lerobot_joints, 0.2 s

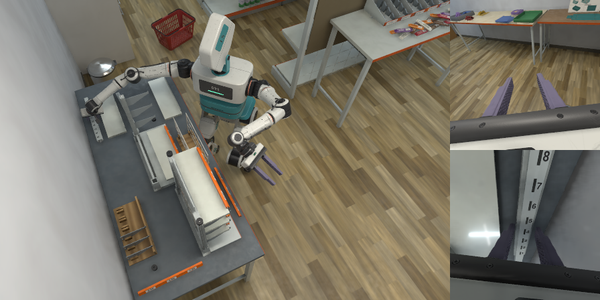R joints 88 64 -119 37 -97 69 -65, 392 -798 32, -18 -47 -86, 72 -66 21, 46. L joints 126 35 -119 73 -122 107 96, 588 483 403, 21 86 -47, 97 -24 0, 54. Torso joints 250. Base. Camera 1311 529 1709, -50 -21 -84, -37 93 -1
{"right_j1.pos": 88.5, "right_j2.pos": 63.9, "right_j3.pos": -119.1, "right_j4.pos": 36.7, "right_j5.pos": -97.2, "right_j6.pos": 69.2, "right_j7.pos": -64.7, "right_grip.pos": 36, "left_j1.pos": 125.8, "left_j2.pos": 34.7, "left_j3.pos": -118.8, "left_j4.pos": 73.2, "left_j5.pos": -122.1, "left_j6.pos": 107.0, "left_j7.pos": 96.3, "left_grip.pos": 42, "t1.pos": 250.4, "forward.pos": 0.0, "left.pos": 0.0, "turn_left.pos": 0.0}

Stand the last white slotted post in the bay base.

{"right_j1.pos": 86.8, "right_j2.pos": 63.3, "right_j3.pos": -118.8, "right_j4.pos": 35.7, "right_j5.pos": -96.4, "right_j6.pos": 68.0, "right_j7.pos": -64.6, "right_grip.pos": 36, "left_j1.pos": 125.8, "left_j2.pos": 34.8, "left_j3.pos": -118.8, "left_j4.pos": 73.2, "left_j5.pos": -122.1, "left_j6.pos": 107.0, "left_j7.pos": 96.3, "left_grip.pos": 42, "t1.pos": 250.4, "forward.pos": -0.2, "left.pos": 0.0, "turn_left.pos": 0.0}
